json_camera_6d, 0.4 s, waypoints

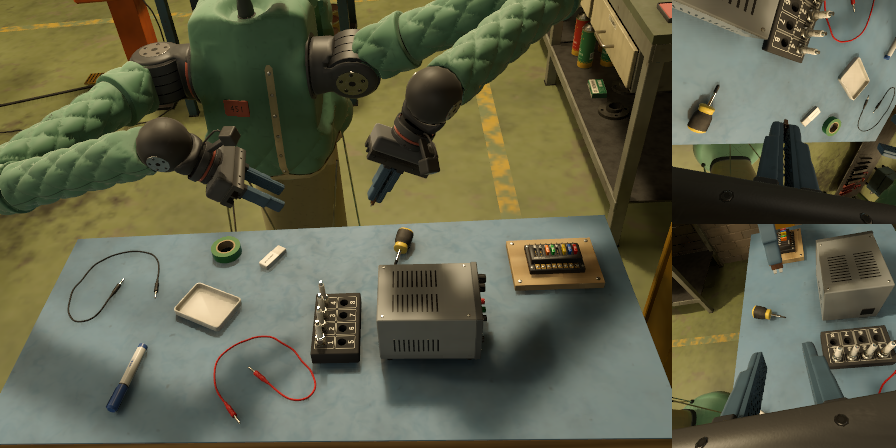R -105 -49 1129, 83 38 41, 7 66 -75, 36. L 71 -53 1132, -39 71 59, -92 -27 -29, 4. Camera 928, -11 -74 -66
{"right": {"position": [-0.105, -0.049, 1.129], "rotation": [0.556, -0.648, -0.521, 0.071, 0.661, -0.747], "gripper": 0.036}, "left": {"position": [0.071, -0.053, 1.132], "rotation": [0.050, 0.653, -0.756, -0.919, -0.266, -0.291], "gripper": 0.004}}

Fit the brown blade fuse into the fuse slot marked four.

{"right": {"position": [-0.139, -0.064, 1.112], "rotation": [0.556, -0.649, -0.519, 0.073, 0.660, -0.748], "gripper": 0.036}, "left": {"position": [0.193, -0.052, 1.129], "rotation": [0.010, 0.654, -0.757, -0.978, -0.150, -0.143], "gripper": 0.000}}
